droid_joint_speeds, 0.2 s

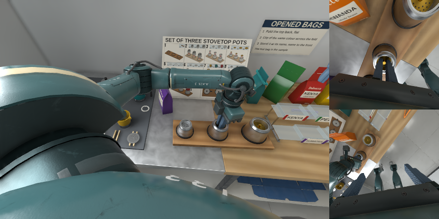R joints 121 17 -99 77 -62 97 -121, 478 -54 376, 0 0 -100, 0 -100 0, 110. L joints 64 33 -71 91 -112 94 19, 491 149 79, 1 0 -100, -57 -82 -1, 9. Torso joints 389. Base. Head 45 47. Camera 86 56 537, 48 48 -73, 71 -71 0

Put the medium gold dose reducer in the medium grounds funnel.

[0.00, 0.00, 0.00, 0.00, 0.00, 0.00, 0.00, 0.00, 0.00, 0.00, 0.00, 0.00, 0.00, 0.00, 0.00, 0.79, 0.000, 0.000, 0.000, 0.00, 0.00, 0.00]
